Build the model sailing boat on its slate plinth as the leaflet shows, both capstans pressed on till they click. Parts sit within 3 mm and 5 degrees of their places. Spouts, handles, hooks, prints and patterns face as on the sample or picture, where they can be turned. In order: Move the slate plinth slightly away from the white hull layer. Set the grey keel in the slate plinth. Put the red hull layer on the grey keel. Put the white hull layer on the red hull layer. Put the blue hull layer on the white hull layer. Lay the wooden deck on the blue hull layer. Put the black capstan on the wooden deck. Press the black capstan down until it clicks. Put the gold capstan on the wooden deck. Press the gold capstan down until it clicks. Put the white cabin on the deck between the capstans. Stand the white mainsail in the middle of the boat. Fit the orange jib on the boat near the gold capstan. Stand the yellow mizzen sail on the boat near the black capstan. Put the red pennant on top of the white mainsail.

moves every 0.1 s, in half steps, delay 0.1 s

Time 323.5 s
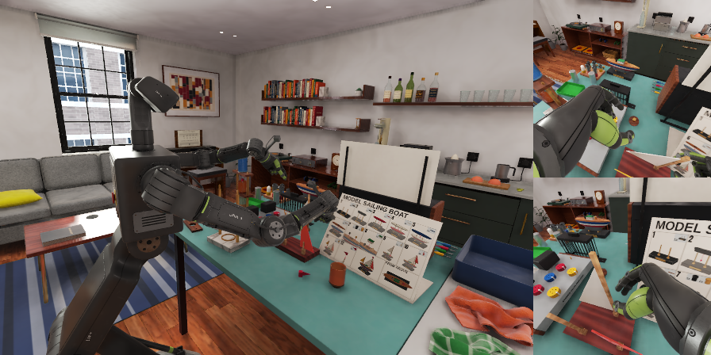C514 R555618521457578544572500570018t515530625i523563625m506563625r490540566l478539559e504591431 L524576554562578493489499401029t515484624i515423625m507456574r490460566l479461560e425561562

R489510506
hold
R498496498
hold
hold
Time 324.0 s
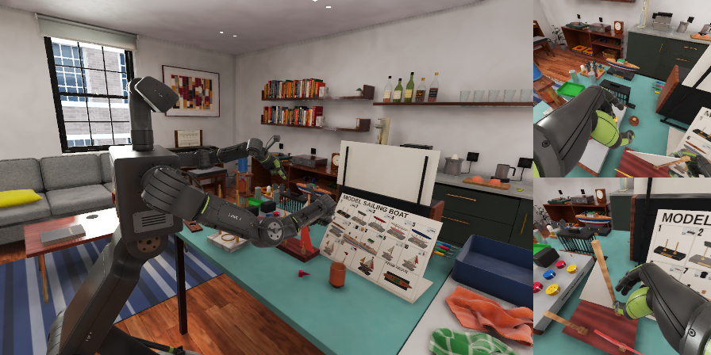C514 R554621523457579544572500570018t515530625i523563625m506563625r490540566l478539559e503592432 L524576554562578492489499401029t515484624i515423625m507456574r490460566l479461560e425561562

hold
R498494498
R498492498
hold
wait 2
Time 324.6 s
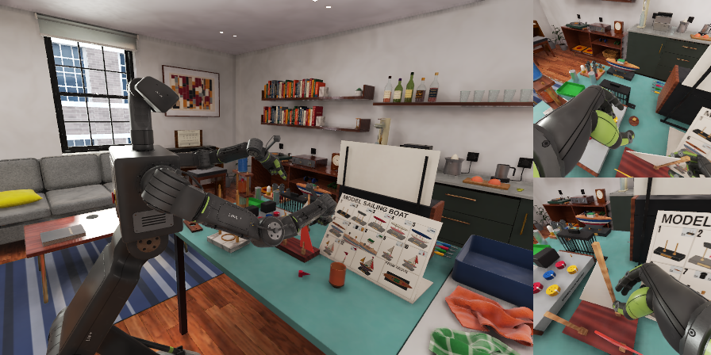C514 R554620523457579544572500570018t515530625i523563625m506563625r490540566l478539559e503592432 L524576554562578492489499401029t515484624i515423625m507456574r490460566l479461560e425561562

R491506505
R485514510502500498500
R480526515
R476530518
R478528518
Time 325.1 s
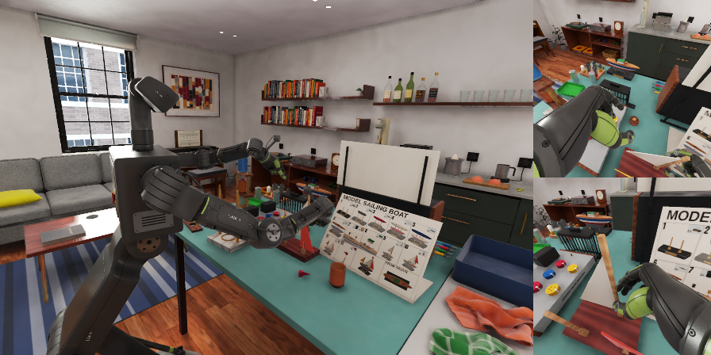C514 R552624525458579545572499570018t515530625i523563625m506563625r490540566l478539559e501594433 L524576554562578492489499401029t515484624i515423625m507456574r490460566l479461560e425561562

R486520512
R491510505
hold
hold
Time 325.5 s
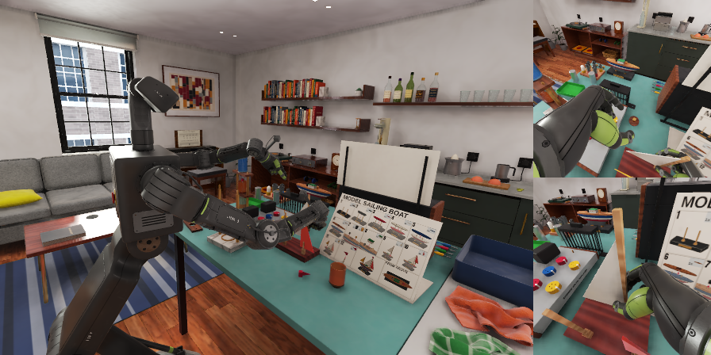C514 R549629528458579545572499570018t515530625i523563625m506563625r490540566l478539559e499595435 L524576554562578492489499401029t515484624i515423625m507456574r490460566l479461560e425561562

hold
Rt501510499i498496500m498496500
Rt502512498i498494499m498492497
Rt502512498i498493499
Rt501508498i499492497m500492496
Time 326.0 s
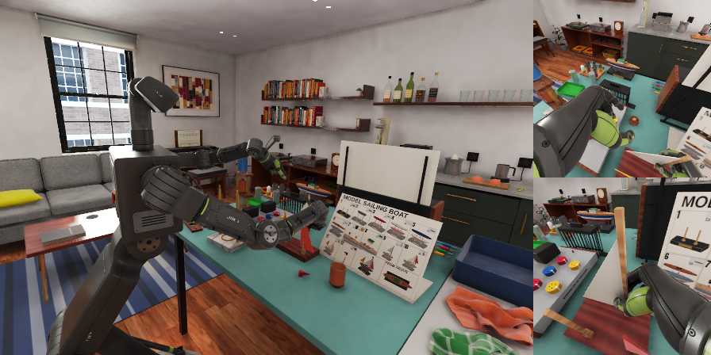C514 R549629528458579545572499570004t516539624i522559625m504558624r490540566l478539559e499596435 L524576554562578492489499401029t515484624i515423625m507456574r490460566l479461560e425561562

Rt501506499i499493498m500493497
Rt501509497i499492497
Rt501513496m500493496
Rt501516495i500492497m501492496
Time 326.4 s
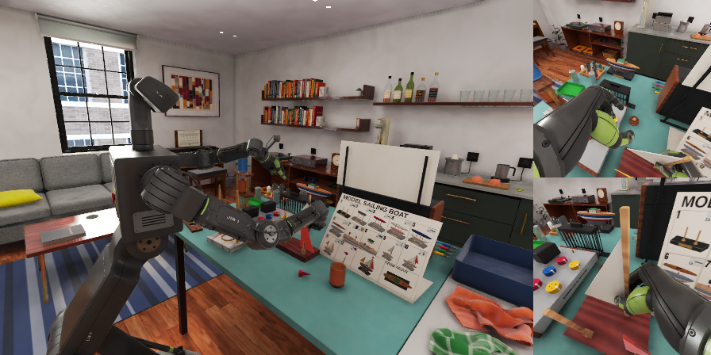C514 R549629528458579545572499570000t516541624i521554624m504554622r490540566l478539559e499596435 L524576554562578492489499401029t515484624i515423625m507456574r490460566l479461560e425561562

Rt502517493i500491496m501492495
Rt502519492
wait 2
R498490498
R498482498
R498474498
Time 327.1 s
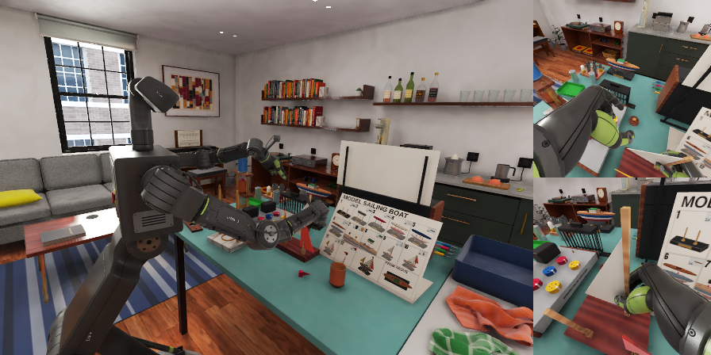C514 R549628528458579545572499570000t516542624i521554624m505554622r490540566l478539559e499596435 L524576554562578492489499401029t515484624i515423625m507456574r490460566l479461560e425561562

R498472498
R498468498
R498464498
R497448494
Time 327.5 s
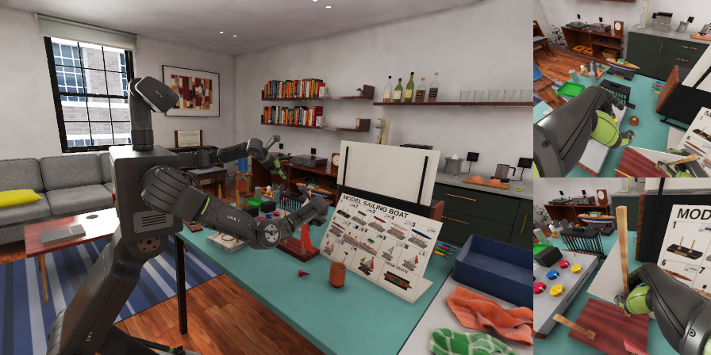C514 R549622528458579545572499570000t516542624i521554624m505553622r490540566l478539559e500595434 L524576554562578492489499401029t515484624i515423625m507456574r490460566l479461560e425561562

R496432490
R495414481e522476482
R492402473
R493396467
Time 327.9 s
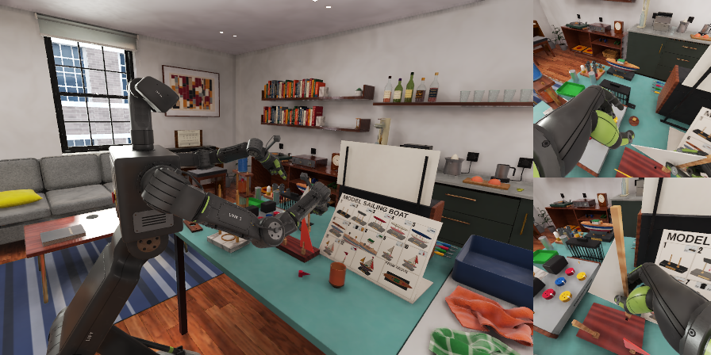C514 R549607525458579545572499570000t516542624i521554624m505553622r490540566l478539559e503592431 L524576554562578492489499401029t515484624i515423625m507456574r490460566l479461560e425561562

R491398467
R491396469
R493396469
R493394469
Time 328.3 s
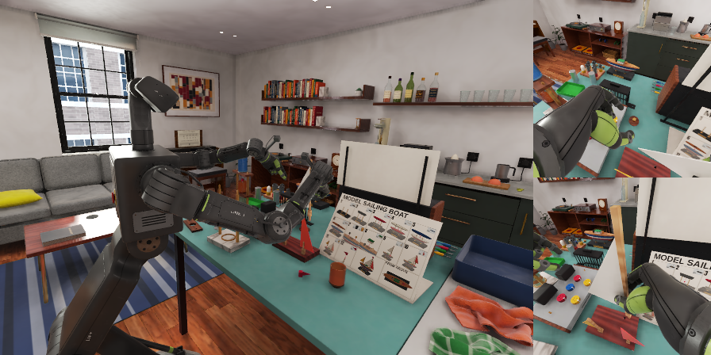C514 R547585519458579545572498569000t516542624i521554624m505553622r490540566l478539559e508586427 L524576554562578492489499401029t515484624i515423625m507456574r490460566l479461560e425561562

R491396469
R491396469
R491396469
R491396469
